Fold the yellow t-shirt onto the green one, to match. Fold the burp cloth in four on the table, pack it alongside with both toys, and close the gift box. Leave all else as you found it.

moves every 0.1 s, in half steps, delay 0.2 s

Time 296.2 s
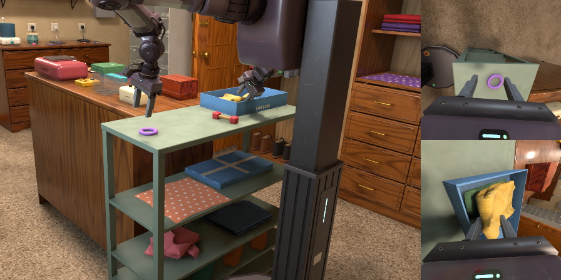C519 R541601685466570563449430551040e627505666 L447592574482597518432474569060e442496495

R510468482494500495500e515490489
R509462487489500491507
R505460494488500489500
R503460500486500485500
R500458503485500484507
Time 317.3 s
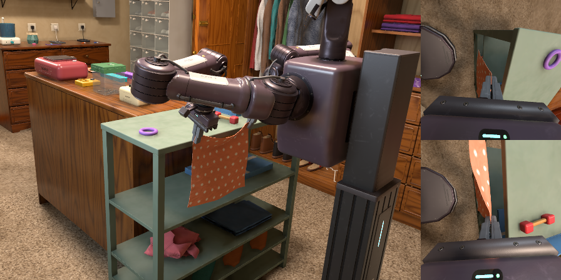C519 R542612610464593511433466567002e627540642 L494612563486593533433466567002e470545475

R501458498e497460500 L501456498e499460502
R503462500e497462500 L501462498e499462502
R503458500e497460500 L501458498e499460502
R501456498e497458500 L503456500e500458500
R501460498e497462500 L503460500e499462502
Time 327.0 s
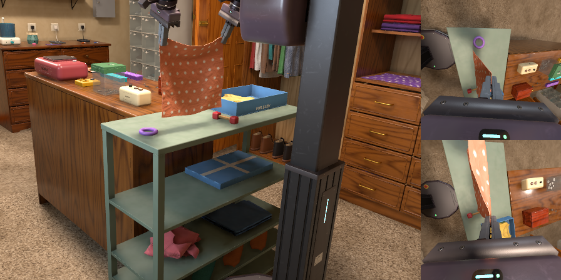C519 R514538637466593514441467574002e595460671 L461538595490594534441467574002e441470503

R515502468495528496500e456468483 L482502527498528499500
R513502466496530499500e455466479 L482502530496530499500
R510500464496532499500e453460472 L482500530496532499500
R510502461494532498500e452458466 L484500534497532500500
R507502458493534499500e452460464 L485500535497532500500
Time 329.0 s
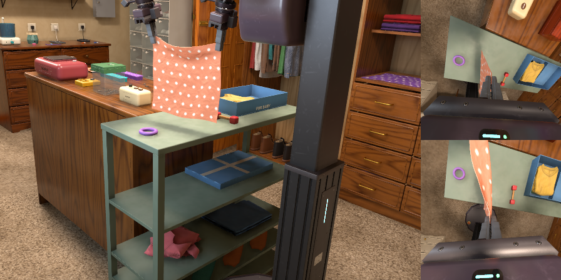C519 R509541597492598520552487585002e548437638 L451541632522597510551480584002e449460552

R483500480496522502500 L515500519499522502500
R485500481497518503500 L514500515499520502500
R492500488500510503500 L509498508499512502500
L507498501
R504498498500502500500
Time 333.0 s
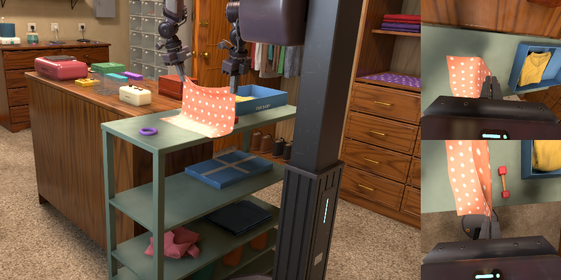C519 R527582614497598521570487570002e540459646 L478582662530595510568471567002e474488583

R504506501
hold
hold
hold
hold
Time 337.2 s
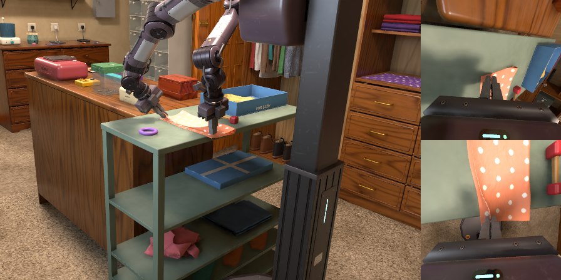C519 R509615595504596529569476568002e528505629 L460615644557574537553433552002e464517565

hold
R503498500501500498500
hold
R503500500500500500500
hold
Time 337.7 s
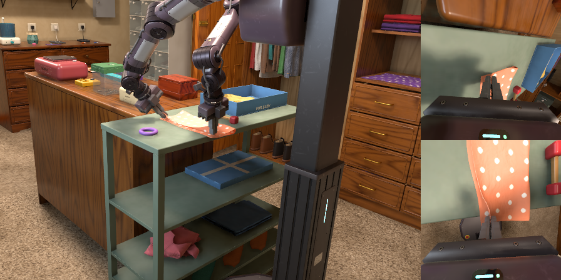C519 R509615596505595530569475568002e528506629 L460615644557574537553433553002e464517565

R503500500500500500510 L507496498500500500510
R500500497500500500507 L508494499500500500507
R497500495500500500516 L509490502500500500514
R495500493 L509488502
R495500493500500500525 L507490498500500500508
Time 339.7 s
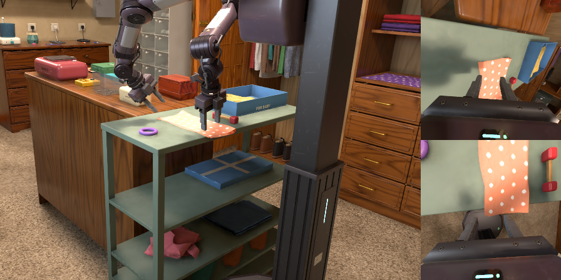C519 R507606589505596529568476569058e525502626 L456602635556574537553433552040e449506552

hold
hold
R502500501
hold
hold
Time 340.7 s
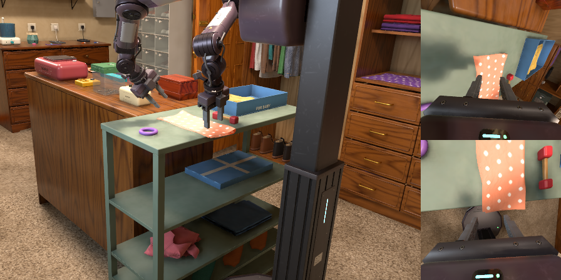C519 R508604588505596529568476569058e525501627 L458598634556574537553433552040e447503548

R506498502499506504500 L512498492500494500503
R508496507496514510504 L520496486500486500505
R511494509495518514500 L528496480500478500500
R514492512494522519506 L533494478500472500505
R514492515493526520500 L534494476500470500500
R514494515493526520500 L534494476500472500504
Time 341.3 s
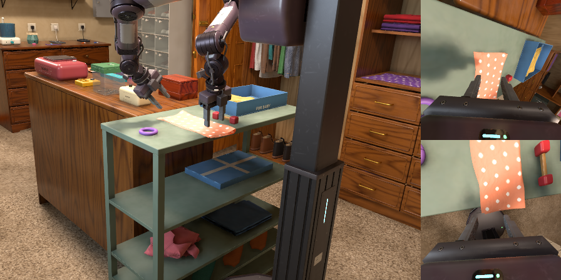C519 R509604590501596527576482563059e527501631 L461598632553574542547433558045e444504539

R512494516494524519500 L535494478500472500500
R512492516494524519505 L534494476501470498503
R512492516493524520500 L532496475501470498500
R514492515493524520500 L532496475500472500504
R512492516494526519500 L534494476500472500500
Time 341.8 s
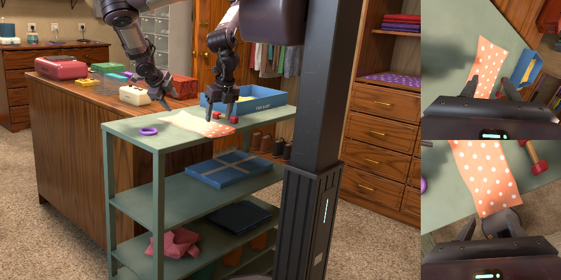C519 R512602594488597522590501543069e533501642 L470597625539574556529433568056e442507521

R512492516494526519505e520496526 L534494476500472500503
R514492515493524520500 L534496474500472500500
R512492516493524520500 L534496474502472501504
R512492516494524519500 L532496475502470501500
R514492517494524519505 L532496475500470500504e506508484
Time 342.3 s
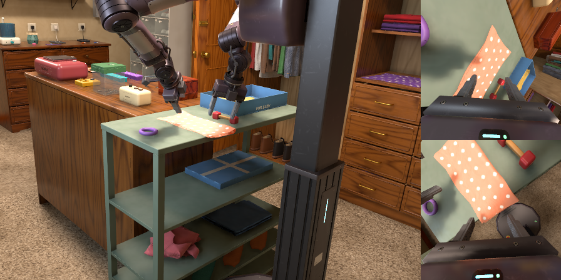C519 R515600598475595521596521520074e540501649 L478596618522574564509433574063e444510509

R512492516494524519500 L534496474500472500500
R512492516494526519500 L534496474500472500503
R512492516493526520500 L532496472500470500500
R514492517493524520505 L531494474500470500504
R515490516496524520500e521508516 L534496474500472500500
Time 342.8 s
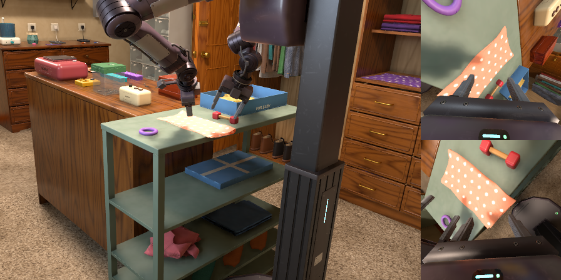C519 R518598603463590523592539495079e547503655 L486595611504573568488433573074e446513503

R512490516494524519500e523508510 L534496474500472503503
R512490516494524519500e527510515 L532496472502472501500
R514490517493524520504e532512512 L534496474500472500504
R515490516493524520500e532514512 L532494472500470500500
R515492516494524519503e531516511 L531494474502472501503e530554550
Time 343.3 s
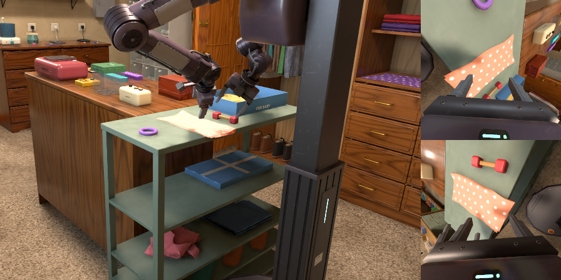C519 R521595608453584527579554472084e554506659 L494594603485573566469433567081e450521503

R511490515496522517500e525508508 L527494475502474501500e540558551
R511492512495518514500 L528496480502478501500e563572525
R509492511497516513500 L527496481500480500500e594584481
R508494507498514511500 L522496484500482500500e614578440
R507496504498510509500 L509498484500486503500e608554427
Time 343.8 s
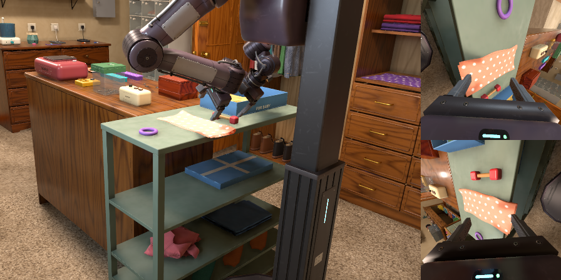C519 R524593612445577534561564453091e562509662 L503593597470574561453433558088e461536512

R504496501499506504500 L498500487500492506503e565524453
hold
hold
hold
hold
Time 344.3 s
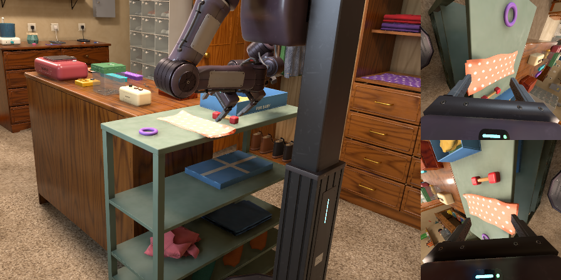C519 R525592614444574537552567447091e565511663 L505592593463574557448433553088e481548500

hold
hold
hold
hold
L500500500
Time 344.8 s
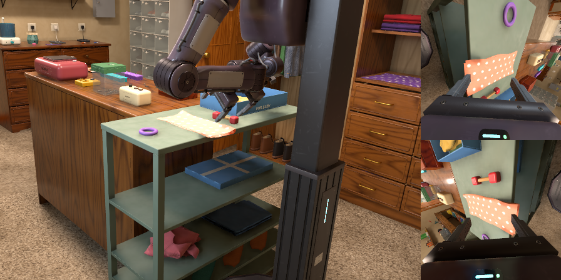C519 R525592614444574537553567447091e565511663 L505592593463573557448433553091e481548500

R500500497
hold
hold
hold
R501502498e495498503 L501504498
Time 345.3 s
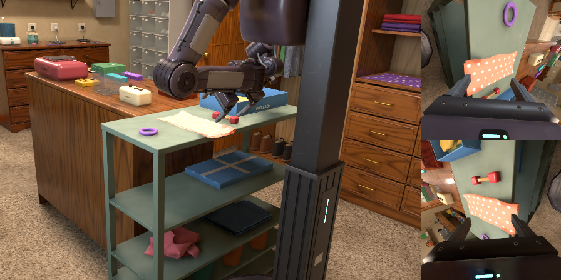C519 R525593614444574537553567447091e565511663 L505593594463573557448433553091e481548500

R501514498e494510500 L501516498e500516500
R501530498e493526499 L501530498e500530500
R501542498e486532495 L501542498e497538500
R501548498e477532493 L501550498e496538499
R501544498e486532495 L501544498e497538500
R501538498e497536500 L501538498e498538499
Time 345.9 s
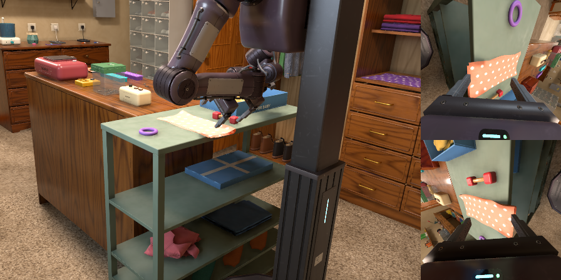C519 R525599614444574537553567447091e563516663 L505599594463573557448433553091e481554500

R503534500e500536500 L501534498e500538500
R504534498e499536502 L501534498e499538502
R503536497e499534502 L501534498e499538502
R501536498e497536500 L501536498e499540502
R500534500e499536502 L501536498e499540502
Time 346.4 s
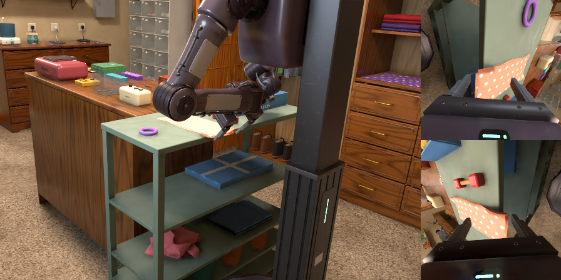C519 R525610614444574537553567447091e562526662 L505611594463573557448433553091e481564499

R501528498e513540506 L501528498e500542503
R501514498e518532507 L503514500e502530504
Re507512504 Le500512503
hold
hold
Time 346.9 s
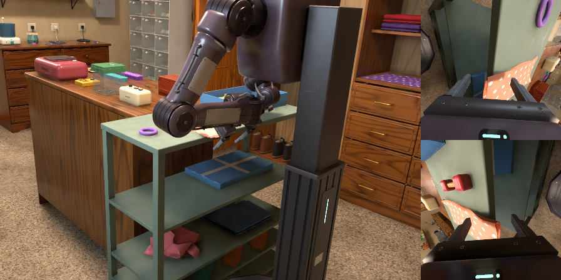C519 R525619614444574537553567447091e565537663 L504619594463573557448433553091e481574500

hold
R489502506 L488500511498498499500e500500494
R477502517 L477500520500498497500e499498489
R476500521 L476500521e494496492
R480496520500500500494 L479496518500500500494
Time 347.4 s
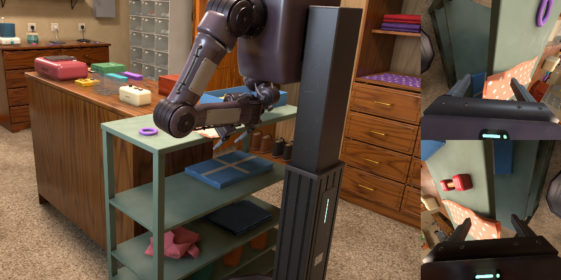C519 R524619614444574537553567447091e564536663 L504619595463574557448433553091e481574500

R488490511 L488490511
R497486503500500500483 L499486502500500500483
R505484497 L507482498
R507484492499500502473 L508482497502500501484e514504496
R507482492 L508484494e519504490
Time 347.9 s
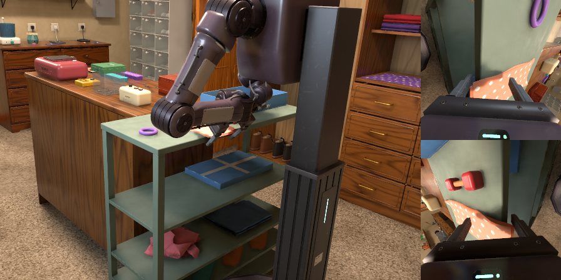C519 R519617619444574537553567447087e557527663 L499618599463574556447434553076e480574499

R503482497503500503483 L504484495502500501483e519506490
R505492494 L508494494e520506489
R503494497503500503483 L505494497502498501483e519504490
R505500494e511520496 L508500494e517502486
R504502495502500501485e508518497 L505502494502500501485e516502485
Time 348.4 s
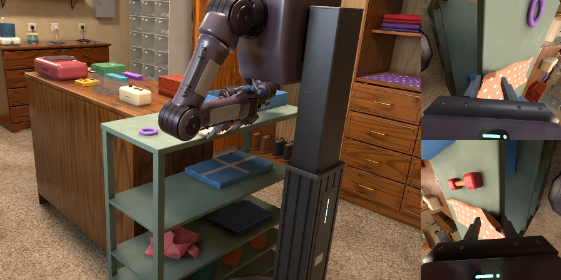C519 R522615616444574537553566447045e566533665 L501614597463574556447434553045e485575497

R509508489 L509510489e516502482
R509508489500500500492 L511510488500500500483e514500483
R511510488500500500492 L511508491e516500485
R509508489500500500494 L508508491e515500486
R505504494500500500495
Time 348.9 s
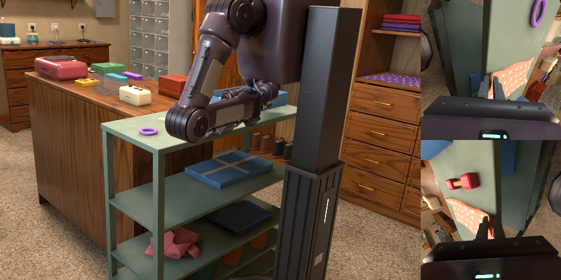C519 R523616615443574537553567447011e568538664 L503616595463574557447433552003e490576493

L503502497
hold
hold
hold
hold
hold
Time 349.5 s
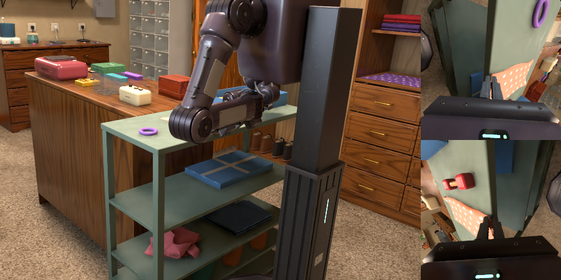C519 R524617614443574537553567447009e568539664 L504617594463573557447433552003e492576491

R501494498e493492502 L503498497
R501484498e493480499 L503488497e500484500
R501468498e494466498 L503472497e500470500
R503454497e504460501 L503456500e500460503
R503446497e514460505 L503444500e502458504
R503446497e513460503 L501446498e503460503
R501452498e502458501 L501454498e502460501
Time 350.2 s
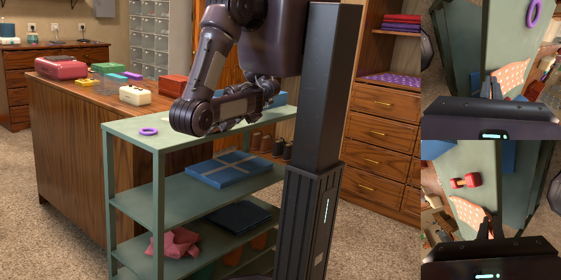C519 R524611614443574537553567447009e568533664 L504611594463574557447433552003e492570491

R500458497e493456499 L501458498e499458502
R500458497e494456500 L501458498e499458502
R500460497e493454499 L501458498e497458500
R501468498e476450495 L501468498e496456499
R501482498e473462495 L501484498e494470498
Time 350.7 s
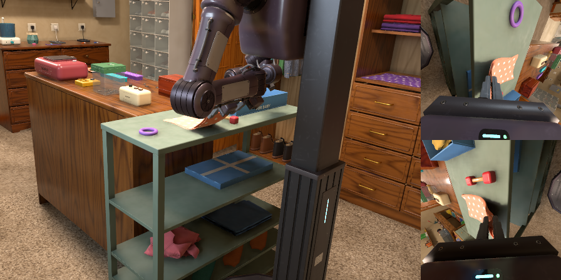C519 R524598614443574537553567447009e571522664 L504598594463574556447433552003e493558491

Re487486499
hold
hold
hold
hold
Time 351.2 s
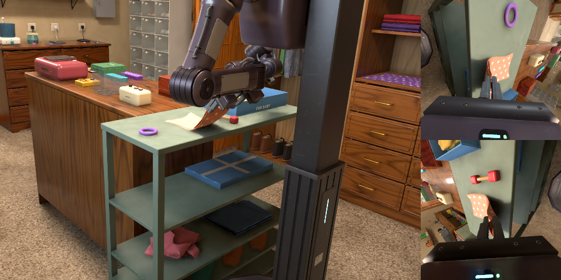C519 R524594614444574537553567447009e567515663 L504594594463574557447433552003e492552491

Le488502511
Le470500522
Le461498530
Le461496532
Le464494532
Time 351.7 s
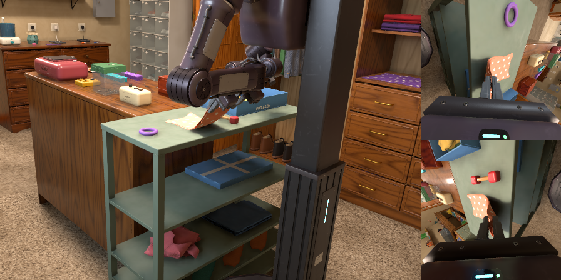C519 R524593614444574537553567447009e568515663 L504593594463574557447433552003e489552493

R499498502498500499500 L499496504498502496500
R495496506494500495500 L496496507498506490500e459480501
R491494508491500492500 L492494509496508486500e449468485
R486494509491500489500 L488492511496508483500
R489494512492500488500 L489492512496506483500
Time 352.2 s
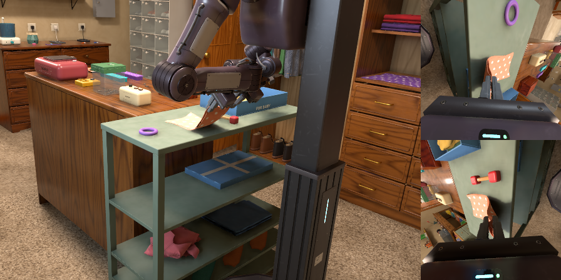C519 R523593615445575535554565446009e565512664 L503593595467575557446435554003e479549499

R491494511491500489500e473418500 L492492512498506485500
R492494509491500492500e480424501 L494492510498506485500
R492494509491500492500e502444507 L496494510498506485500
R492494509491500492500e522466514 L495496509499506486500
R489496512491500492500e535482520 L492496509496506486500
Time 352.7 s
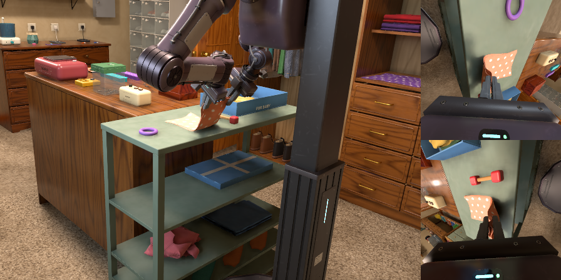C519 R520592618452583529559555441009e556492665 L499592599481581555440446559003e474541487

R488496514491500489500e540492519 L489498512495506485500
R486494517489500488500e542496518 L485500514492504485500
R484496518488500489500e545500518 L481500515489502485500
R482498521488500489500e536498513 L480500517486502485500e573560608
R480498523488500487500e523492507 L483500522488502487500e499534613
